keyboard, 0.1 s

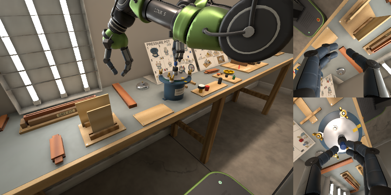R 150 201 754, -2 100 -9, 15 -8 -99, 17, tips 0 -17 145, 12 17 147, -12 17 147. L -112 185 534, 0 100 0, -97 0 25, 19, tips 0 18 145, 12 -18 147, -12 -17 147. Base. Camera 428, -2 50 87, 100 4 0

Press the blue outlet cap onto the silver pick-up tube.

R> d22 r1 w4 z19 index 0 -1 0 L> x1
